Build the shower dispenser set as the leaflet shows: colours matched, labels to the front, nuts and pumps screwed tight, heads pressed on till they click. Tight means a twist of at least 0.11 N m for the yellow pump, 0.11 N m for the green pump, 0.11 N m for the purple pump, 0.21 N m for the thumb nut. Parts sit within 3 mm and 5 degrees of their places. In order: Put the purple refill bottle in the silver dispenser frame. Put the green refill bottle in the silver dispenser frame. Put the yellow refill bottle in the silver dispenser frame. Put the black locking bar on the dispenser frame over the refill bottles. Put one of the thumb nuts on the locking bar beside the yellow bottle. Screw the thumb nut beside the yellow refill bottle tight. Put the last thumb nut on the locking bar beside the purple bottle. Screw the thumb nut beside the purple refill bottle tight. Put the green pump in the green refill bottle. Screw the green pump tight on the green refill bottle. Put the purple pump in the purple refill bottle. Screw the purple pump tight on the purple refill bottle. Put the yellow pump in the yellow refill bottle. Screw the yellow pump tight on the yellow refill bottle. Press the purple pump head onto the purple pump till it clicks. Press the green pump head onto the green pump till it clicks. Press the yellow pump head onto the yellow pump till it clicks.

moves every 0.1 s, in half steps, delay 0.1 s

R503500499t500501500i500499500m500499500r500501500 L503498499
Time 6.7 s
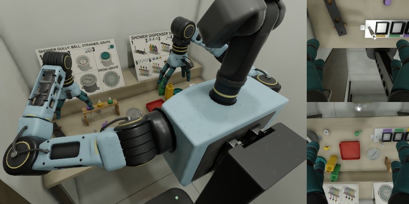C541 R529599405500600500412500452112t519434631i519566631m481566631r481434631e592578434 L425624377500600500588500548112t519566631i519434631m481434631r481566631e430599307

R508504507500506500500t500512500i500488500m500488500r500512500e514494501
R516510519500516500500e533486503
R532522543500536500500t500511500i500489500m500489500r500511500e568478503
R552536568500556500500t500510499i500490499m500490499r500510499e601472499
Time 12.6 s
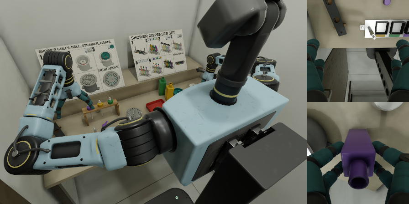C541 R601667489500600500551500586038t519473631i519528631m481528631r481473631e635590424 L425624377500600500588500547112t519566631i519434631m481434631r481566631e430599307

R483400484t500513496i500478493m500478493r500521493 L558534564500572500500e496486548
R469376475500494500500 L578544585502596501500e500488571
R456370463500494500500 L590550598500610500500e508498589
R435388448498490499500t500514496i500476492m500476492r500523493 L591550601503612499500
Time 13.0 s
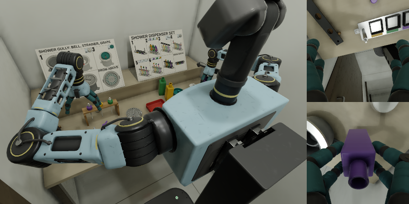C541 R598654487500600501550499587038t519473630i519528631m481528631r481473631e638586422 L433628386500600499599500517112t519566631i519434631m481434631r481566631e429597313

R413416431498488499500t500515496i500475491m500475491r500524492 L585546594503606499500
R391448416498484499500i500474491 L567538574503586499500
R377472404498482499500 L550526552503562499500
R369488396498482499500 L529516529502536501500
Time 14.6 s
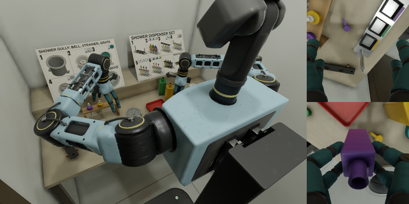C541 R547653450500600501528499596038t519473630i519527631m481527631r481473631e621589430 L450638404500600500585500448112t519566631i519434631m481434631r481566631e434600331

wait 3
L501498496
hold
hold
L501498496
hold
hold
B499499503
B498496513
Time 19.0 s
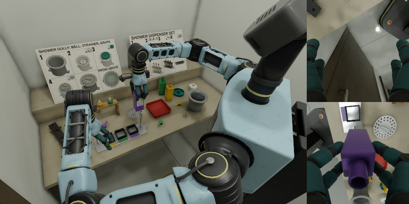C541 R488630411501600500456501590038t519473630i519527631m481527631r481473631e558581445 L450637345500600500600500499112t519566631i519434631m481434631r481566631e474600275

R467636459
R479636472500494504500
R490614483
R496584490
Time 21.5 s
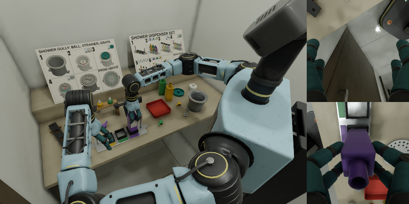C541 R482661403500600501451499587038t519473630i519527631m481527631r481473631e550595436 L450638345500600500600500499112t519566631i519434631m481434631r481566631e474600274

R504516501
R504516501
R504514501
R504514501
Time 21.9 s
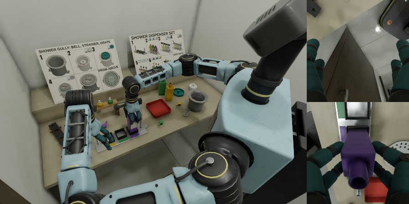C541 R482664403500600500451500587038t519473630i519527631m481527631r481473631e550596436 L450638345500600500600500499112t519566631i519434631m481434631r481566631e474600274

R503514499
hold
hold
hold
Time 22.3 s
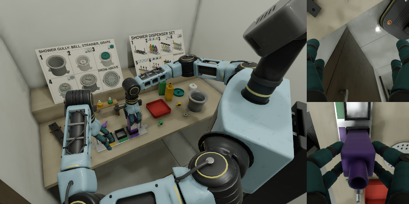C541 R482666403500600500451499587038t519473630i519527631m481527631r481473631e550597435 L450638345500600500600500499112t519566631i519434631m481434631r481566631e474600274

Rt500514497i500475491 L503500499
R504500501498500499500t500507499i500488497m500488497r500512497 L497510490500504500500
R504496501t500499500i500501500m500501500r500499500 L490524477500508500500
R504484501t500498500i500503500m500503500r500498500 L475550454500518500500
R504468501t500496500i500504500m500504500r500496500e500478506 L463572431500524500500
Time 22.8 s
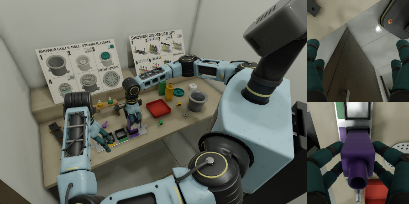C541 R482666403500600500451500587041t519472631i519529631m481529631r481472631e550597435 L449640344500600500600500496112t519566631i519434631m481434631r481566631e474600273

R506436511500504500500t500491500i500508500m500508500r500491500 L453588417500530500500
R512410524500508500500i500508500 L451592412500532500500
R522404552500518500500i500506500r500494500 L459578425500526500500
R535412581500528500500t500498500i500502500 L471558443499520502500
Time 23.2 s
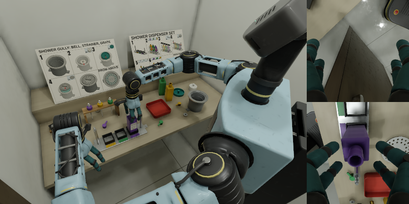C541 R482656405500600500453500588056t519464631i519536631m481536631r481464631e551593438 L442653332501600500598499481112t519566631i519434631m481434631r481566631e477602265

R547438614501538498500m500501500 L485534468499512502500
R557462637499546497500 L495516485
R562482652499552497500e586490556
R565494657500554500500e585488551
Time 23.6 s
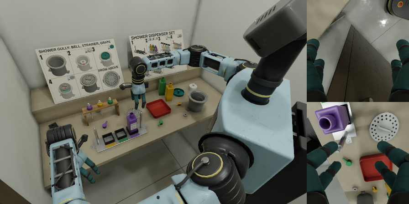C541 R489647422500600500471500596058t519463631i519537631m481537631r481463631e560589446 L438659326500600500597500474112t519566631i519434631m481434631r481566631e479603261

R566500660500554500500
R568502660501554498500
R568500660501556498500
R568502658503556499500
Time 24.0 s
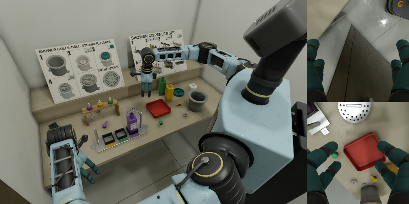C541 R499647446500600499500501600058t519463631i519537631m481537631r481463631e574587453 L438659326500600500597500474112t519566631i519434631m481434631r481566631e479603261

R566502658503556499500
R566502658502554501500e545496511
R566502660502554501500e527492508
R565504655502554501500
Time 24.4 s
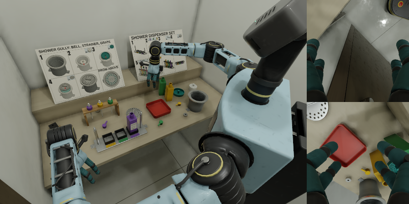C541 R508647468500600499526501597058t519463631i519537631m481537631r481463631e584587456 L439659326500600500597500474112t519566631i519434631m481434631r481566631e479603261

R562510643503550499500
R554516625503544499500
R539520591503532499500
R526520560502520501500
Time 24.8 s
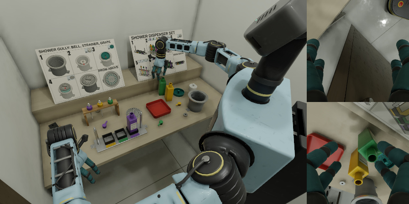C541 R518649490500600499551501586058t519463631i519537631m481537631r481463631e587587457 L439659326500600500597500474112t519566631i519434631m481434631r481566631e479603261

R514514529502510501500
hold
hold
R503500499
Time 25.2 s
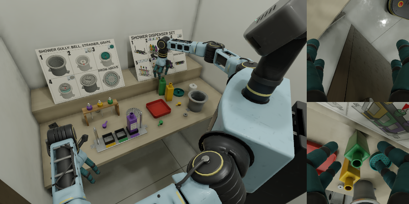C541 R521651498500600499559501581058t519463631i519537631m481537631r481463631e585588456 L439659326500600500597500474112t519566631i519434631m481434631r481566631e479603261

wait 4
R500498496
hold
hold
hold
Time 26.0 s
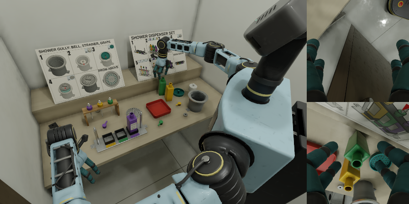C541 R521651498500600500559500581058t519463631i519537631m481537631r481463631e585588456 L439659326500600500597500474112t519566631i519434631m481434631r481566631e479603261

hold
R504492495500494500500
R507484492500486500500
R513478490502460501500
R513476488502434501500
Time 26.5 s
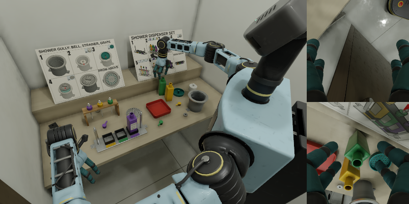C541 R521651498500600500557500582058t519463631i519537631m481537631r481463631e586588456 L439659326500600500597500474112t519566631i519434631m481434631r481566631e479603261

R515482489500402500500
R513488490500378500500e512490503
R512494492501362498500
R510498491500354500500
